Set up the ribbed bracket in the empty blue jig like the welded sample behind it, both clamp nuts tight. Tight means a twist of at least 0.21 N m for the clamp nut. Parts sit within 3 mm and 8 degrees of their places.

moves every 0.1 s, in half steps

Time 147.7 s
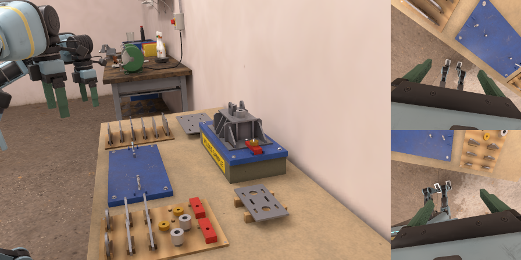C519 R412554454500600500558501419110e400515380 L396575563501600501559500419110e331534601

hold
B501501499
B503503498
B506507496
B510511494
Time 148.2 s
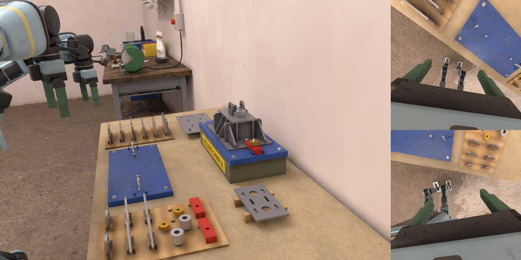C519 R412554455500600501558501418110e399515381 L397575564501600501559500419110e332534603

B514514492
B516517490
B519520488
B522522486
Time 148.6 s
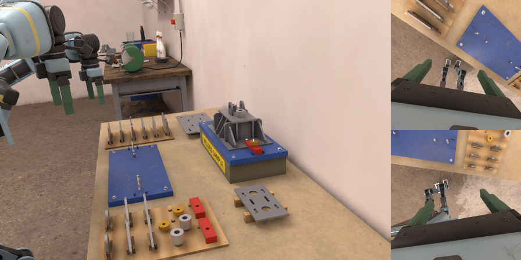C519 R413554461500600501556501417110e398515388 L401575570501600501556500417110e337534612

B525525484
B527528483
B529530482
B531531480
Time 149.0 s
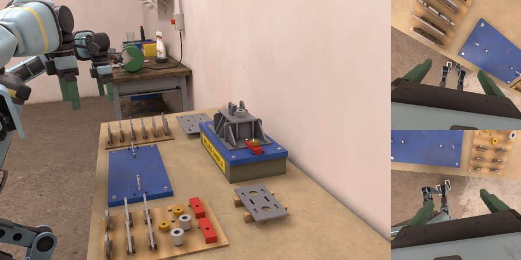C519 R414554473500600501551501414110e396515400 L409575583501600501552500414110e347534627

B532533479
B534535479
B535536478
B536537477
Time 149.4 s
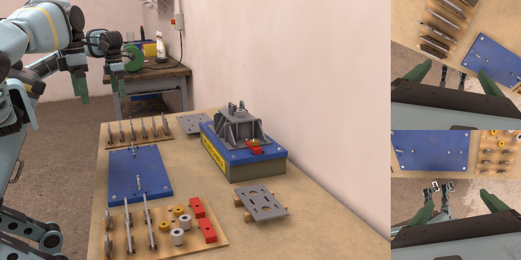C519 R417554487500600501545501411110e394515416 L419575597501600501546500411110e360534645

B537538477
B537538477
B537537477
B537537477
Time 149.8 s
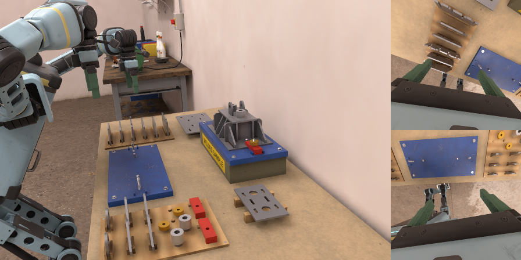C519 R422553502500600500539501408110e393515433 L431575612501600500539500408110e376534663

B536536477
B535536477
B534535479
B532533480
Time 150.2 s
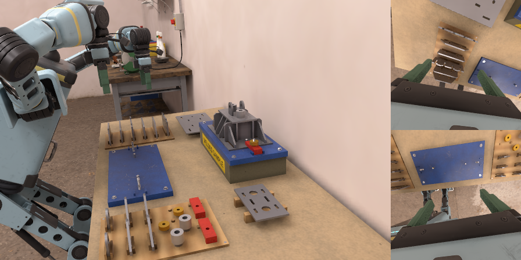C519 R427554516500600501532501405110e394515449 L444575625501600500533500406110e392534680

B530531481
B528529482
B526527483
B524524485
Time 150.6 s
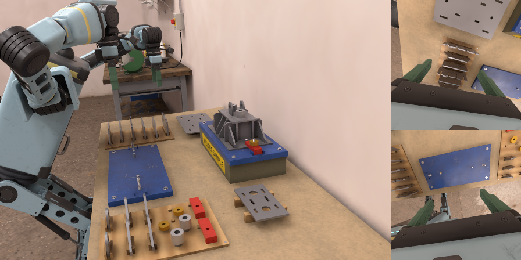C519 R432554527500600500527501404110e395515462 L455575635501600500528500404110e406534693

B521522487
B518519488
B515516490
B512513492
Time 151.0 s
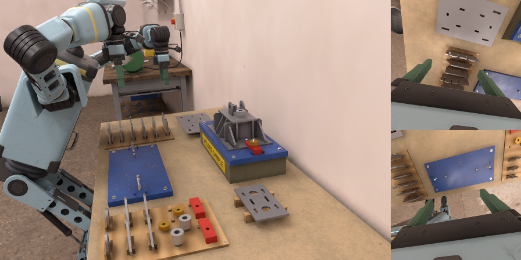C519 R435554534500600500523500403110e396515470 L462575641501600500524500403110e416534701

B509509494
B506506496
hold
hold
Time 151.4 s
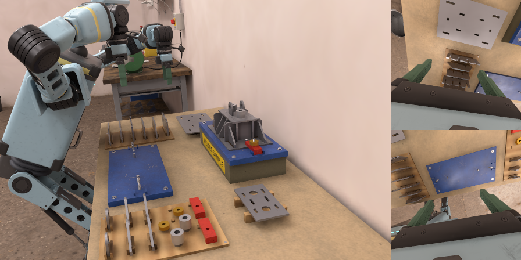C519 R437554537500600500522500402110e396515473 L465575643501600500523500403110e419534704

hold
hold
hold
hold
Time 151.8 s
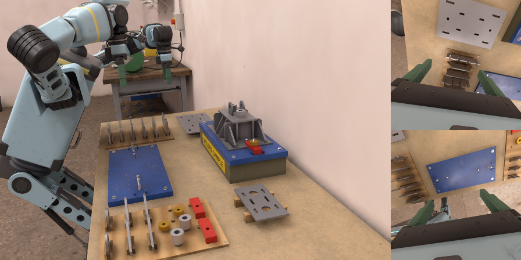C519 R436554536500600500522501402110e396515473 L465575643501600500523500403110e419534703

R500492500e504498498 L500490500e506512499
R498476499e507488495 L498474499e511518499
R498460499501500498500e505472497 L500458500500500497500e512512494
R497450500e501460498 L500448500e509500489
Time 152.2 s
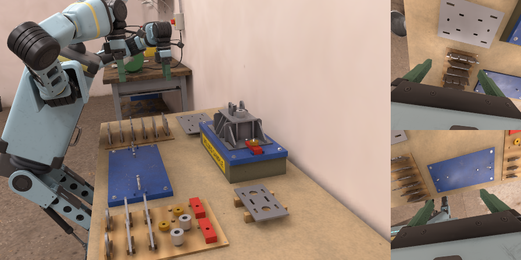C519 R436548536501600501522501402110e397512473 L464569643502600500523500403110e421536703

R497446500e499454502 L500446500e505490487
R500452500e499454502 L500452500e503486487
R500458500e497454500 L500458500e500484487
R500462500e497454500 L500462500e500486484
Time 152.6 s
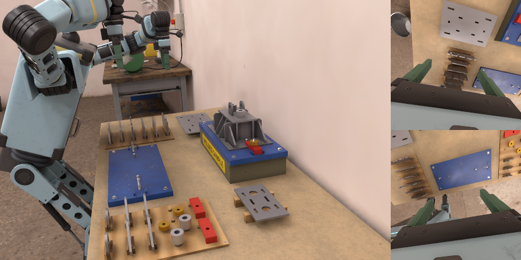C519 R436537536501600501522501402110e397502473 L464558643502600500523500403110e422533700

R502470501e497454500 L500472500e498492483
R504486501499500502500e502466501 L502490501500500503500e497504488
R504500501 L502504501e501510493
hold
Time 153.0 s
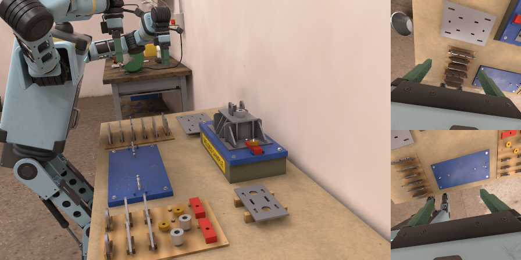C519 R436533536500600500522500402110e397494473 L464554643501600500523500403110e421533698

hold
hold
L500498500
hold
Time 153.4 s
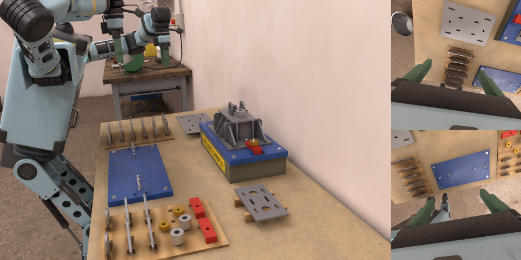C519 R436534537500600500522500402110e397495473 L464555643501600500523500403110e421533698

R501500498
R502500494503504500500
R504502488504506501500
R506504482506508502500e493516487
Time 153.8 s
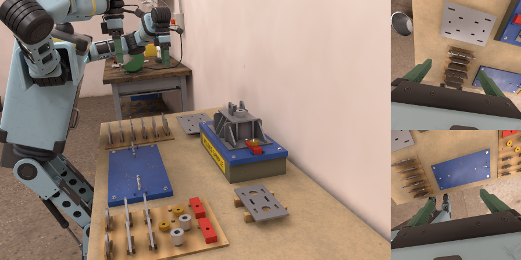C519 R437534535500600502520502402110e397497472 L465555643501600500523500403110e421533698

R508506481507510501500e487518485
R509508479507512501500e486522482
R510510475509514502500e490532480
R512514471513514503500e490540477
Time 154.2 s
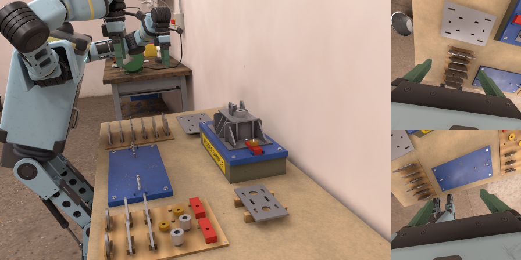C519 R439536531499600509511509401110e394502468 L465555643501600500523500403110e421533698

R512520471513514503500e490544477
R514522473513516505500e492546478
R514526475515516507500e498554480
R516532477515514507500e502560481
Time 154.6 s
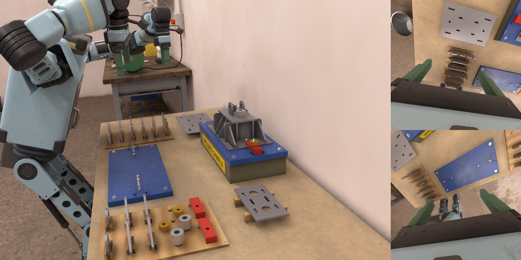C519 R442541525496598520499520402110e393513463 L465555643501600500523500403110e421533698

R516536482517512508500e505562484
R519540489515510510500e510562487
R518546496514510511500e516564492
R519548505514508511500e527570498
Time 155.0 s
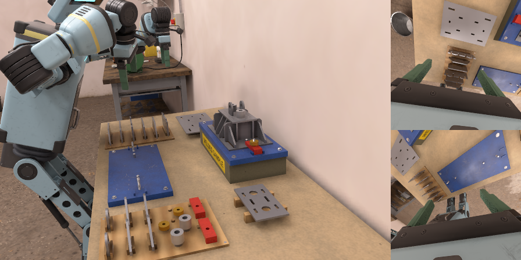C519 R446550523491594532489531406110e395528460 L465555643501600500523500403110e421533698

R522548514514504511500
R521550524513500513500e541564509
R523550533510498513500e546566516
R524546544509494512500e556558523
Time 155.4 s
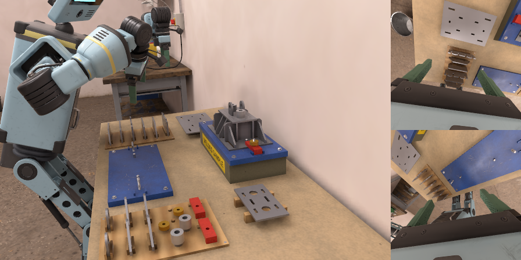C519 R451561528483589541485539409110e404542462 L465555643501600500523500403110e421533697

R526544551507492511500e558550530
R528544558504492508500e563546537
R533536564501490506500e565532541
R536538571498488503500e571528548
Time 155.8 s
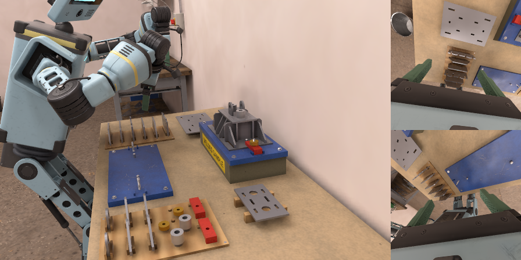C519 R457570541473587542489541409110e418552470 L465555643501600500523500403110e421533697

R539530574496488499500e571514553
R539526576494488495500e568506559
R541522578492488491500e568500563
R541518578489488489500e565490566
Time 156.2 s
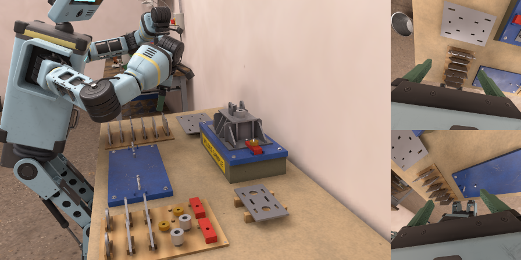C519 R466576558472590535499536407110e433554483 L465555643501600500523500403110e421533697

R538516575487488487500e559482567
R535510568485488486500e553474565
R533508562484490485500e546470561
R531506557484490482500e540468559
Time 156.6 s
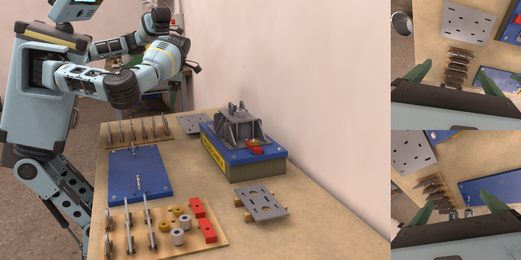C519 R473579573479595521511524403110e445549498 L465555643501600500523500403110e421533697

R529502551484490482500e532466556
R525500543485492483500e528468552
R523496536487494485500e521468544
R519498530488494486500e518472539
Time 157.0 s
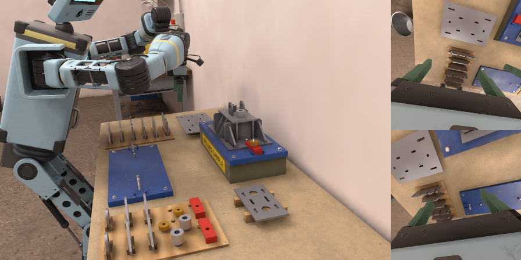C519 R479579583490599508519510402110e452542510 L465555643501600500523500403110e421533697

R519496525490494487500e513474533
R514496518490496490500e509478527
R513496513492498491500e507482523
R508498509495498493500e503490512
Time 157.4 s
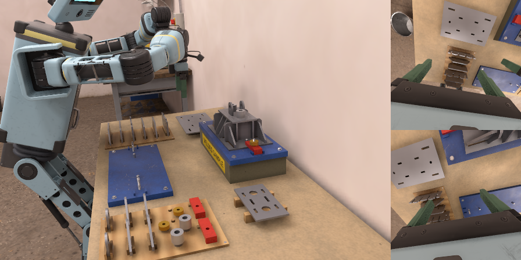C519 R483578587499600501523501403110e454537516 L465555643501600500523500403110e421533697

Re502494507
hold
hold
hold
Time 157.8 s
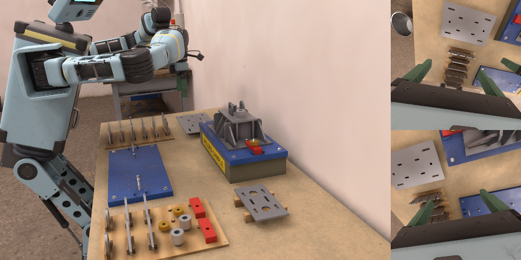C519 R483578588500600500524500403110e454536517 L465555643501600500523500403110e421533698

hold
R507504511502500501500 L506510505498500499500e495496509
R516508522504500501500 L515524514496500499500e488492521
R529514541509500502500 L529544531493500499500e481492534
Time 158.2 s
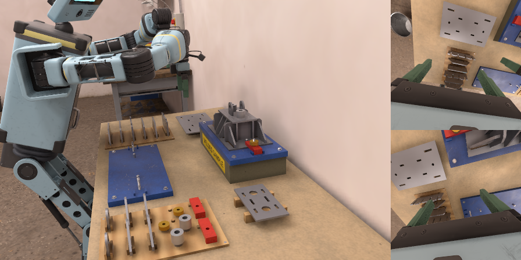C519 R485579590500600501524502403110e455536519 L466557644501600499523499403110e420532700

R543520559510500503500 L541564545488500499500e477498543
R555526576515500504500 L551580555485498496500e480522542
R563530585518502504500 L556586559484498495500e484544533
R563542585516502505500 L555594556484500498500e487556523
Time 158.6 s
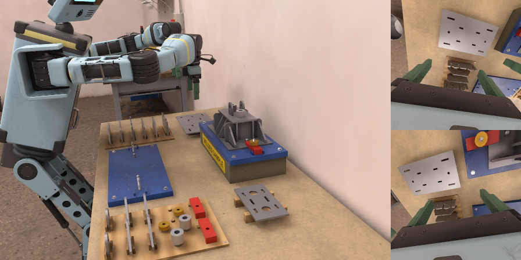C519 R496584605496599512523512403110e457540534 L476574656503599489523489403110e416537708

R558556578515500504500 L551598552487500497500e489558514
R540582556512500501500 L538610540490498497500e491568505
R524596534 L526614525492498497500e492566501
R512596514504502498500 L511610511e494554498
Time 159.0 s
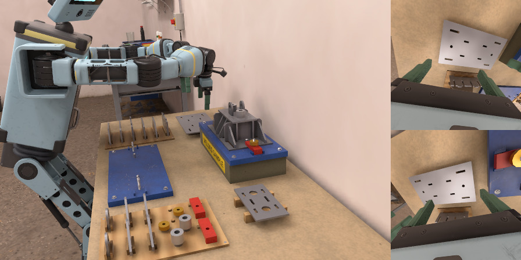C519 R505600619494598519523520405110e456548550 L485597665504598481523480405110e414550709

R503584502 L503598502
R501556498 L501568498
R500536500 L498544499
R500518500 L498518499
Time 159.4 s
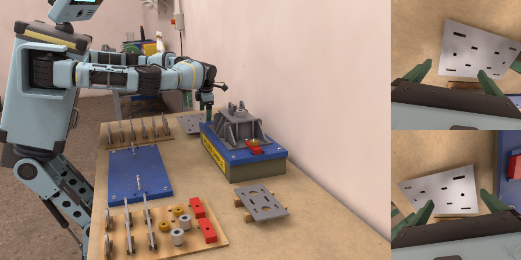C519 R505614619494598521522521405110e455555552 L486614665505598481523480405110e413558708

hold
hold
L500500500
R500502500 L500502500
R500512497498498499500 L501512496
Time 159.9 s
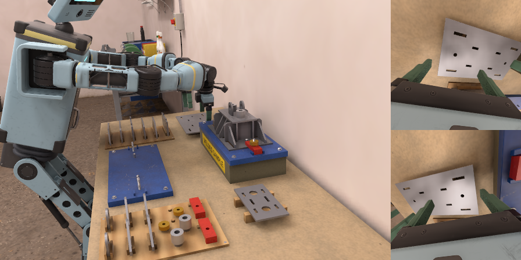C519 R505615619494598521522521405110e455555552 L485614665505598481523480405110e413558708

R498524496497498498500 L502524491500502500500
R497534498497498498500 L501534488
R496538502 L500538490
R496536505 L502538491
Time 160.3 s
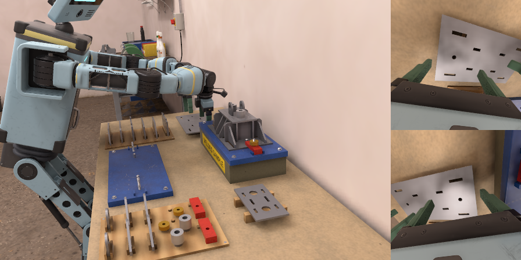C519 R505621619496598519524519405110e454558552 L486621663505598481522480405110e413562706

R497530508 L503534490
R497520510 L503522490
R499510512 L501510488
R497500513 L503502487
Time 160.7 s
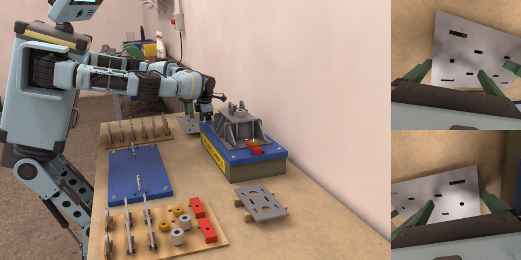C519 R504626621496598519524519405110e453560555 L486626661505598481522480405110e414564703

R495498516 L502498484
R495494519 L504496478
R493492522 L505494474497502498500
R492492524
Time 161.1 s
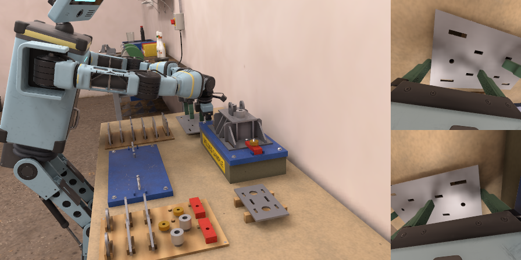C519 R505626621496599517524517404110e453560557 L486627661504599483523483404110e415564702

L505492474
hold
hold
R492482524 L505482474
R492472524 L505472474
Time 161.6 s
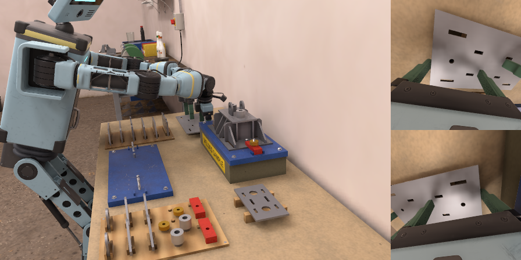C519 R505626621496599516524516404110e453560557 L486627660504599484523483404110e415564702

R490458525 L505458474
R487448526 L504446475
R487432526 L504430475e506466505
R487416526 L504416475
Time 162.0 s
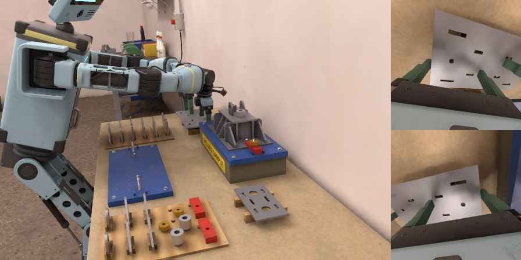C519 R505618621497599516524517404110e454556555 L486619660504598483524483404110e415560704

R482406524 L500406474
R471410521 L487408472
R449422516 L465420467
R426440510 L441438462
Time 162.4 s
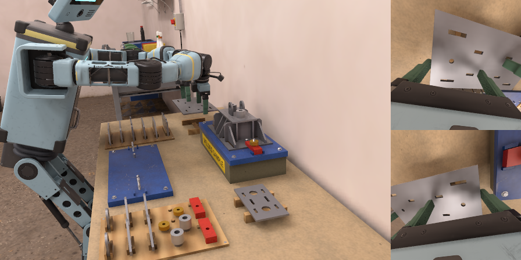C519 R501602620497599516524516404110e456549548 L483603659504598483524483404110e414553708

R408460507 L425462456e475492539
R401476504507498501500 L418476456
R398484504 L413484455
R398486504506500502500 L413486455
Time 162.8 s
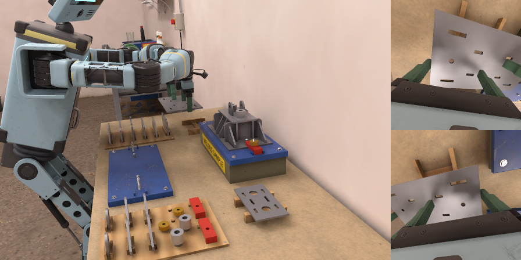C519 R483599616497599516524516404110e457549534 L464599655504599484524483404110e407553717

R398486504 L413486455
R398486504 L418484456
R405486504 L424486458e485498516
R417486506 L434486461
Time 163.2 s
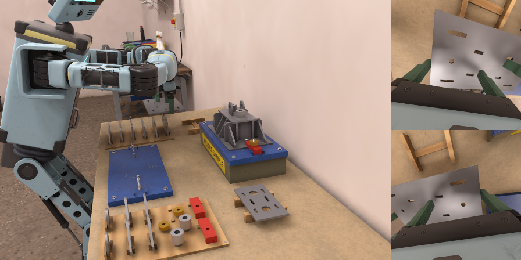C519 R464599611498599515524515404110e455550526 L446599650504599484524483404110e401555723

R437488512 L454486464
R458488515 L473488469
R474490520 L491488473
hold
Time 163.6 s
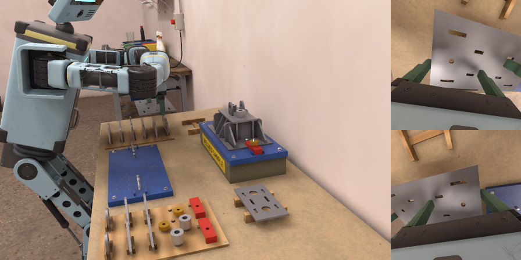C519 R457599609497599515524515404110e455550523 L438599648504599484524483404110e400555724

R487488523
hold
hold
B499498500
B498495500
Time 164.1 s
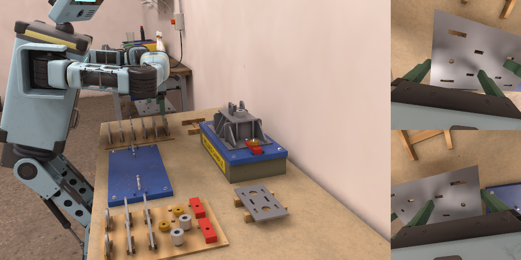C519 R456599609497599515525515404110e455550523 L438599648503599484524483404110e400555724

B497491500
B495488500
B494484500
B493481501
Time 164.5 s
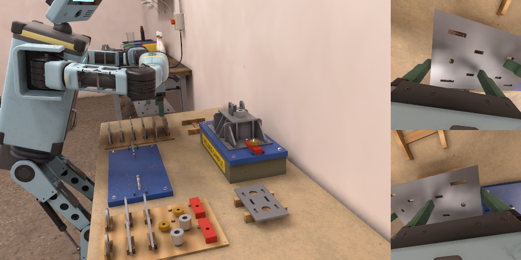C519 R456599604497599515525515404110e454550518 L437599643503599484524483404110e399555719

B492478501
B491476500
B490473500
B489471501
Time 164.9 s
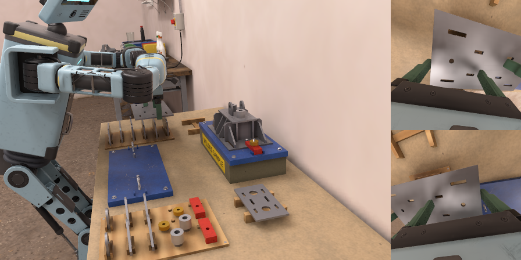C519 R454599593497599515525515404110e453550507 L436599632503599484524483404110e397555708

B489469501
B488466501
B487465500
B487464500
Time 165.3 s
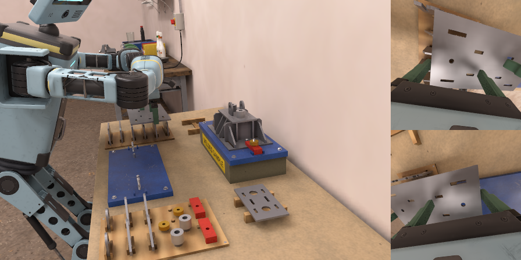C519 R453599580497599515525515404110e451550491 L434599619503599484524483404110e395555692

B486463501
B486462501
B486461501
L506486477 B486461501
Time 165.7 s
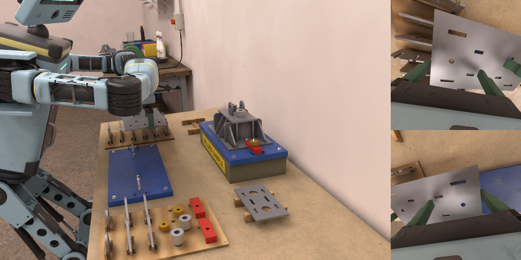C519 R450599560497599515525515404110e449550474 L431599599503599484525483405110e393555675

B486462501
B486463500
B487464500
B487465501
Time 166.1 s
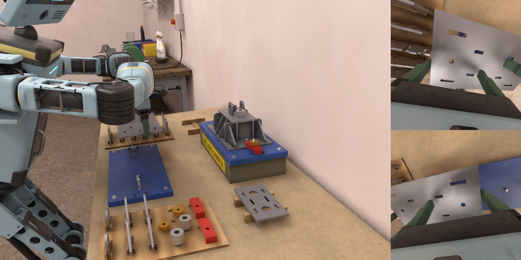C519 R448599542497599515525515404110e447550456 L429599581503599484525483405110e390555657

B488467501
B488469501
B489471500
B490473500
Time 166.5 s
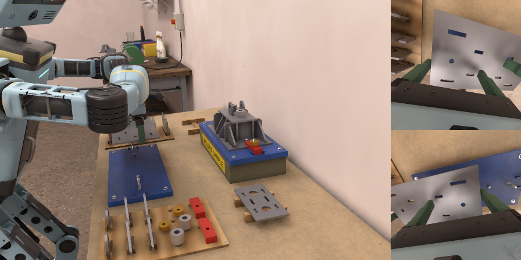C519 R446599528497599515525515405110e445550442 L427599567503599484525483405110e388555642

B491475501
B492478501
B494482500
B495485500
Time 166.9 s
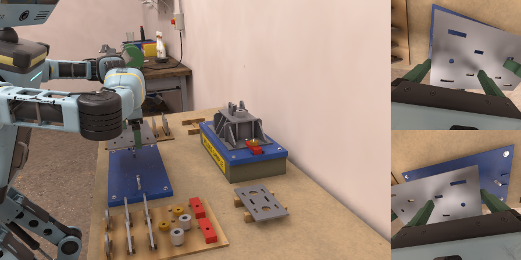C519 R445599517497599515526515405110e444550432 L426599556503599484525483405110e387555632

B495488500
B497492500
B498495500
hold
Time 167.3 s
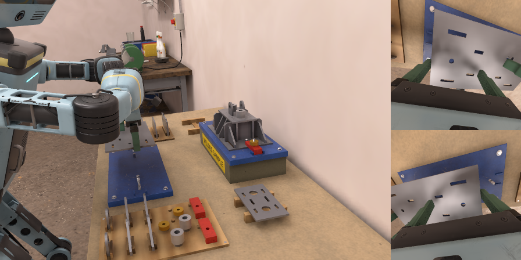C519 R444599513497599515526515405110e444550427 L425599552504599484525483405110e386555628

hold
R490496520 L508496473
R493510515509502502500 L512508469494504495500
R499530507512504501500 L521526460495506493500
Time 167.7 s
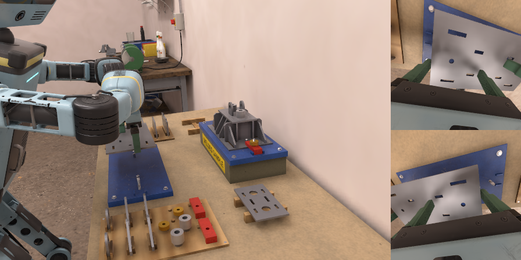C519 R445601513497599515525515404110e444551427 L426602552503599484525484405110e387556627

R504544501 L526540454495508493500
R502554501510504500500 L524552453
R501554506510504500500 L522552456493506492500
R496546515 L514544465
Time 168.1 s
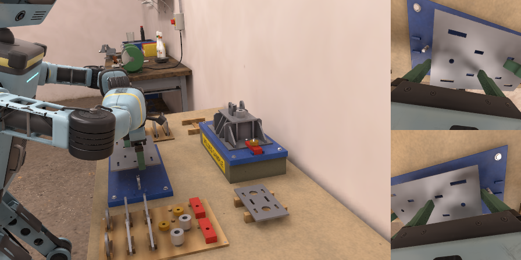C519 R448613508498599516524516404110e441558421 L430613548504599486523485404110e390563622

R491532521 L509530472
R489516524 L505516474
R487506526 L505504474
L507494475
